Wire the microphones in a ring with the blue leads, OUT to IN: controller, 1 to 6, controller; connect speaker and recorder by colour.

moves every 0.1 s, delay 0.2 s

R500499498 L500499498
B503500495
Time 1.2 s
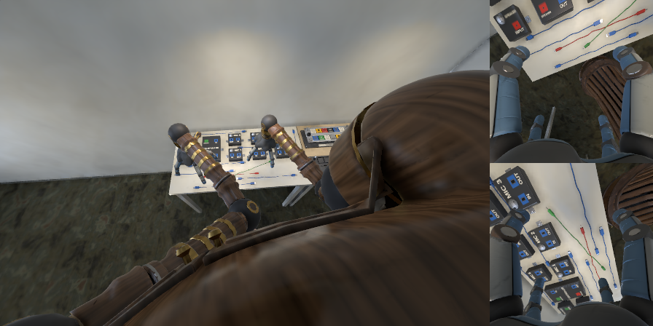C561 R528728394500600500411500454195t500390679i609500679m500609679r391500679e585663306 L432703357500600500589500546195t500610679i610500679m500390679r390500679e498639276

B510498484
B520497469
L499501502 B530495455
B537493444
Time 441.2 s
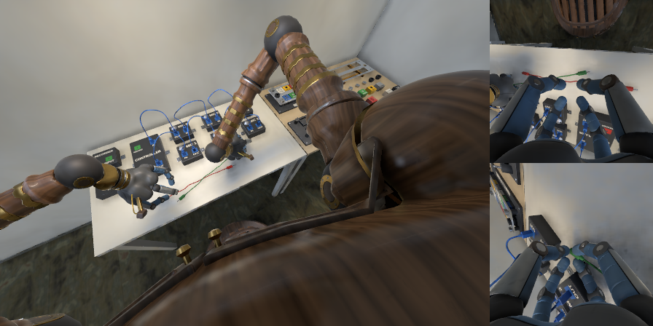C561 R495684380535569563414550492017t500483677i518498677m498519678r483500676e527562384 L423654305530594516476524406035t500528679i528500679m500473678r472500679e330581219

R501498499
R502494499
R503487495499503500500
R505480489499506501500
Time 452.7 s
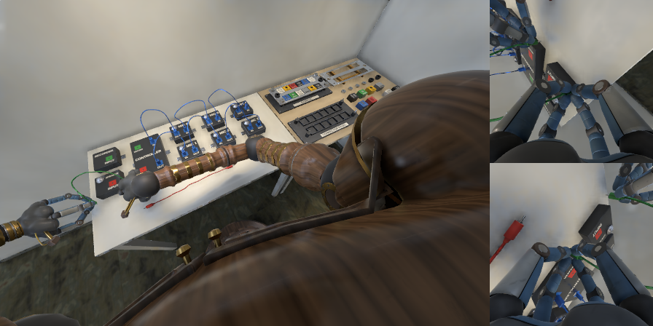C561 R375675315437573525468446578012t500486677i516497677m497517678r487500675e510642345 L331675295539568562533552421010t500513676i516503677m497483678r488500676e346587165

R492505502501500502500e494498497 L503505505
R497502502e498499499 L503502503500499500500
hold
R501499500
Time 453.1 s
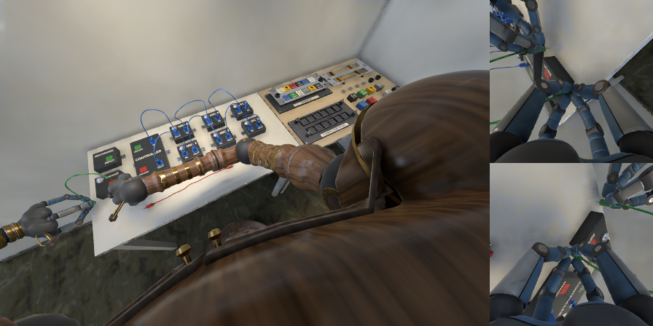C561 R365678313436572527472445579012t500486677i516497677m497517678r487500675e503641341 L328679296542564564535554423010t500513676i516503677m497483678r488500676e347594167

hold
hold
L502499500
hold
R502499501 L503498501
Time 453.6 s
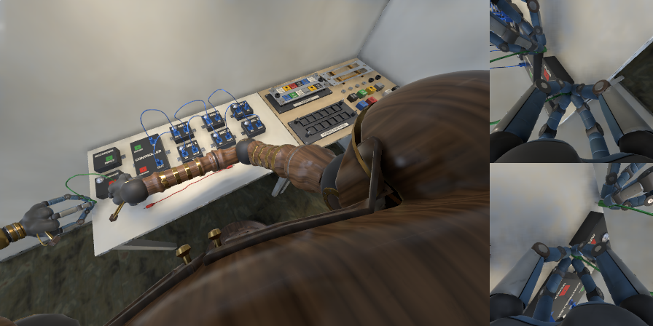C561 R365679314435571527472445579012t500486677i516497677m497517678r487500675e503641341 L328679297542564565536554424010t500513676i516503677m497483678r488500676e347594167

hold
R502499500
hold
hold
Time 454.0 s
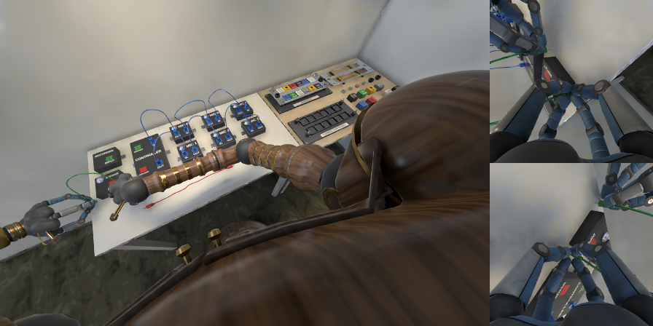C561 R365679314435571527472445578012t500486677i516497677m497517678r487500675e504641341 L329679297542564565536554424010t500513676i516503677m497483678r488500676e347594167

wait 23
R498502500502501500500 L503502502
R495505500505502500500t500499500i496503498m503496498r499500501 L505505504500499499500t500501500i496497498m503504498r500501500
R494506500505501500500i497503498 L505505504i497497498m503503498
R495504501504501499500i497504498m503497498r498500501 L505502504500499499500t500501501i497497499r499500501
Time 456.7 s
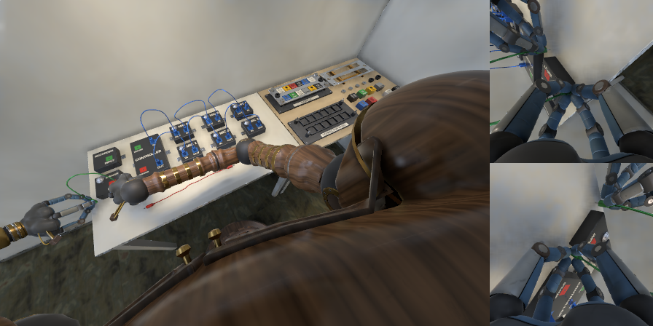C561 R365679314435571528472444578012t500486677i516497677m497517678r487500675e503641341 L329680297542564565535554424010t500513676i516503677m497483678r488500676e347594168

R496500501501501494500t500499501i498504499 L505499504498500501500i497497499m503503499
R497498501497501489500t500499501m503498499r498500501 L504499504496500503500i498497499m503502499
R497496501495500486500 L504498504492500506500t500501500r499500500
R497496501495500486500t500499500i499504500 L505498504488500508500i499497500
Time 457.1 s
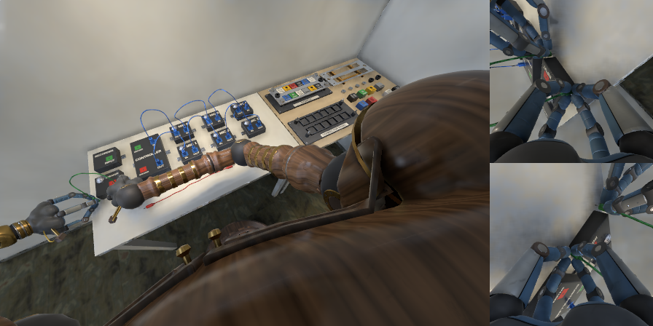C561 R362681315439572533471441576012t500485677i516496677m496517677r485500676e498639339 L330681299541564564537553424012t500515677i516503677m497483677r487500677e346595169

R498496502496500489500e477480501 L505497505486500508500e478450527
R499497502498500493500m505500500 L505497504486500508500m504501500
R500497501499500497500 L505497504488501508500
R500498501 L505497503491501507500
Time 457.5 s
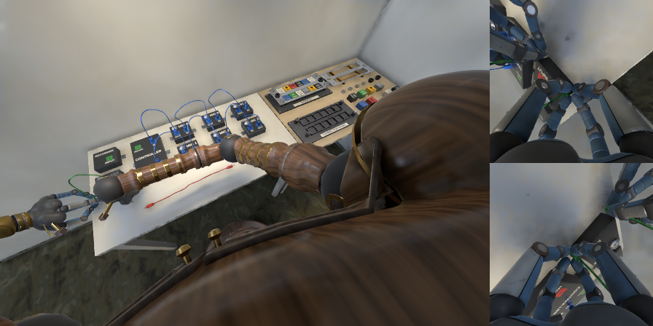C561 R362681315454584528461453579013t500483677i516495677m496516677r484500677e488632340 L330681300534577554533544416012t500516677i516504677m496484677r487500677e340579175

L504498502495500504500
R500498501500500500500
hold
hold
